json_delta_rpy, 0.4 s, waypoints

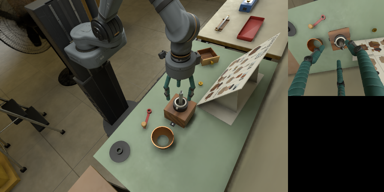R 565 24 221, 0 -1 -100, -50 86 -1, 83. Base. Camera 754 -335 759, -46 40 -80, 78 61 -15

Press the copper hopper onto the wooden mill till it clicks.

{"arm": {"position": {"x": 6.5, "y": -120.0, "z": -107.4}, "grip": 1.00}}
